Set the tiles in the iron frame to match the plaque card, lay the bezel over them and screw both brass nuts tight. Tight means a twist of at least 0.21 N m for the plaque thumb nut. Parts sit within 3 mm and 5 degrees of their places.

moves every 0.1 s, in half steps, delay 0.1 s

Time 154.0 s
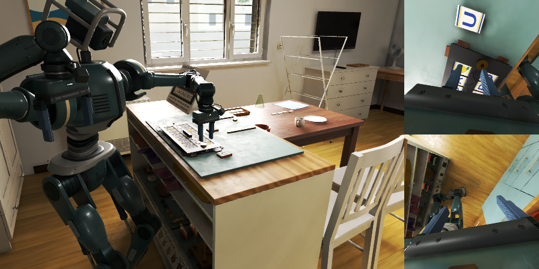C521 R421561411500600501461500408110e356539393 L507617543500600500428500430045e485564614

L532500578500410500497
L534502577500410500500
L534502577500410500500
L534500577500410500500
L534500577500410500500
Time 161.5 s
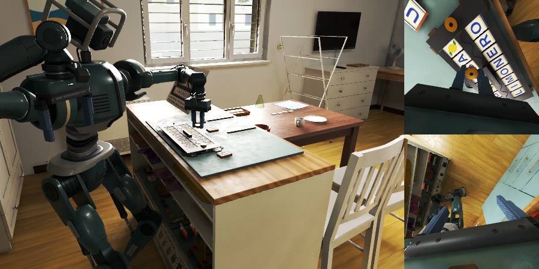C521 R422561411500600501461501408110e357539392 L496610559500600500408500540027e472560629

B491508553
B490509563
B489509570
B489509572
B489509570
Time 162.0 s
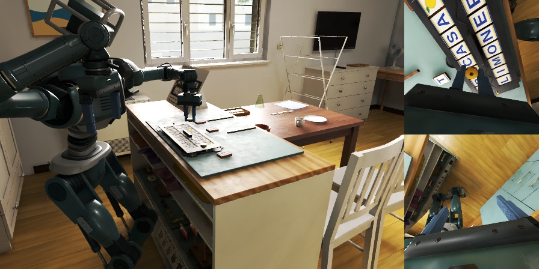C521 R442561428499600501483500401110e387539396 L482610588500600500402500519027e439560653

B490509565
B491508556
B493506544
B496504529
B498501513
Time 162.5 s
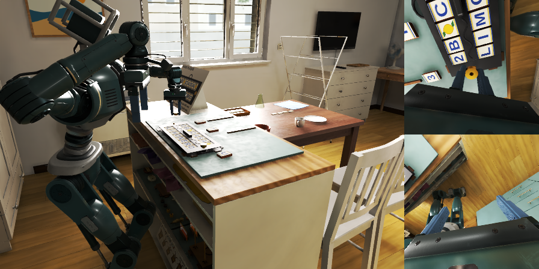C521 R457561446499600500503500400110e406539402 L464610611500600500400500499027e414560665

hold
hold
hold
hold
hold
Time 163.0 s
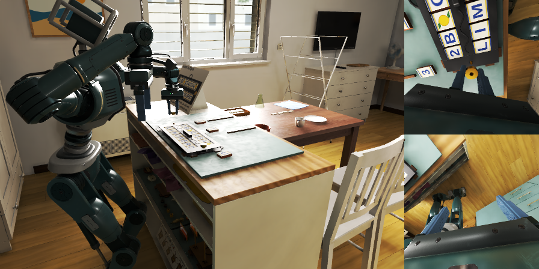C521 R458561448499600500505500400110e408539403 L462610613500600500400500497027e410560666

hold
R511500521500498500460 L502500495500486500500
R525500546500496500460e530464516 L504502491500472500500
R540500572500492500460e550446529 L507512487501462502500
R551500589500490500460e561432541 L506524486501460502500
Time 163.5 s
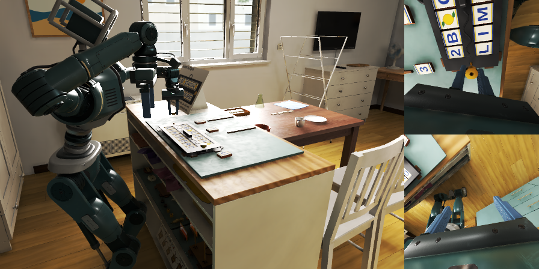C521 R462561454499600500507500400093e411535405 L463610611500600500401500484027e411561666

R556500604500488500460e571424556 L504532489500472500500
R560498611501488497466e575428570 L500532496
R562498614501488497500e578438580 L500520500
R563500612502488499500e579450586 L500506500498500501500
R564506614502488499500e577462591
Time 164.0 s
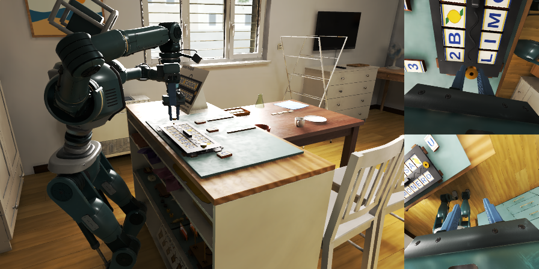C521 R478561485499600500518500402046e434514426 L463617610499600500405499468027e414563665

R561512613502488499500e574474595
R559526609502488499500e570488595
R559540605501488497500 L500498500
R556558597501490497500
R550572591501490497500
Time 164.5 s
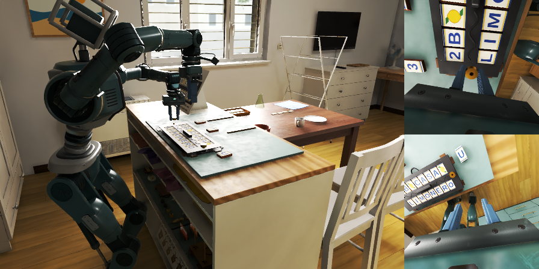C521 R493570514499600500529500404046e453513451 L463617610499600500405499467027e414563665

R545586580501492497500e552534577
R539598570502492499500e547540571
R534608555500494500500
R528614542499494498500
R520612530
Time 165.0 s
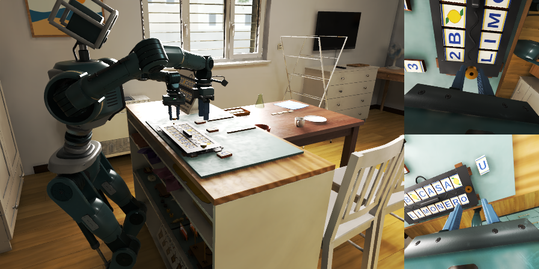C521 R502593530499600500534500406046e463521466 L463617610499600500405499468027e414563665

R513602518501498497500
R508578507
R504552503
R500526500e502506504
hold
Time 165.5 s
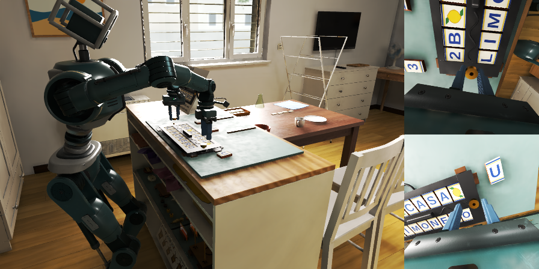C521 R504614534500600500536500407046e468534473 L463617610499600500405499468027e414563665

hold
hold
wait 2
R490510494500504500500
R482520487501506502500 L499502503
R486524489501506502500 L497510513501500497500
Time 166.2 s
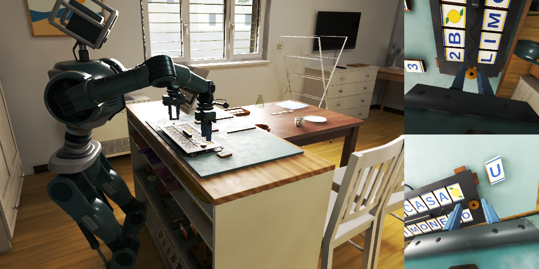C521 R503615534500600500535500406046e468534472 L463617610499600500405499467027e414563665

R493524495 L493518521
R496524500 L495522521
R498522501 L496518513
R500518500 L498514505
R502512499500500500469 L500512500
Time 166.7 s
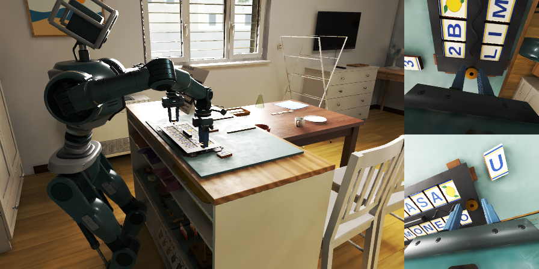C521 R501622532499600500532500405046e469537471 L462621614500600500405500467027e409563666

L500510500
L500508500
L500504500499498498500
hold
hold
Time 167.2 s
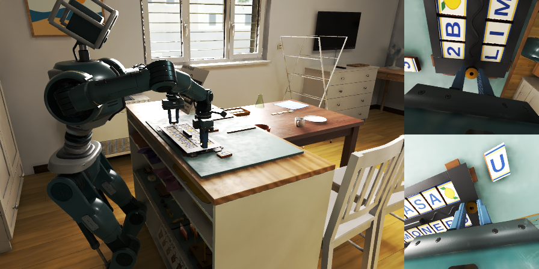C521 R501623532499600500532500405026e469537472 L462623614501600500406501467027e409564666

R500500500500544500500 L500502500500546500500
R500500500500590500500e496482511 L500502500502590499500
R500500500500608500500 L500502500502610499500
R500500500500608500500 L500502500500610500500
R500500500500610500500 L500502500500610500500
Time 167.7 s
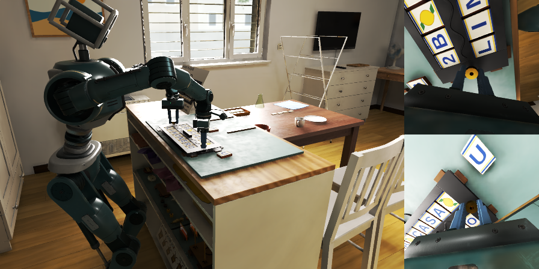C521 R501623532499600500481500402025e469534473 L462623614501600500402501519026e409563666

R498500501500610500500e496490506 L501502502500610500500
R499500503500610500500e500502500 L501502502500610500500
R501500502500608500500 L501502502501610497500
R501500502500610500500e499498503 L501502502501610497500e498492501
R501500502500610500500e502504499 L501502502500610500500
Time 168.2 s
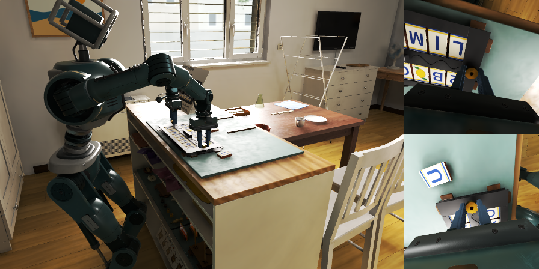C521 R501623532499600500407499463025e468533474 L462623614501600500464500593026e409564666

R501500502500610500500 L501502502501610502500
R502500504500610500500e500500500 L501502502502610499500
R502500504500610500500 L501502502500610500500
R504500503500610500500e501506497 L501502502500610500500
R504500503499608498500 L501502502500610500500
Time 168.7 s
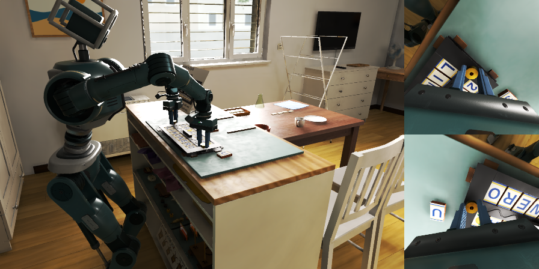C521 R501623532499600500420499560025e468532475 L462623614501600500560500580026e409563666

R504500503499610498500e501504497 L501502502502610499500
R504500503499610498500 L501502502502610499500
R504500500499610498500e501502497 L501502502500612500500
R504500500499610498500 L501502502500610500500
R504500500499610498500e499498503 L501502502500610500500
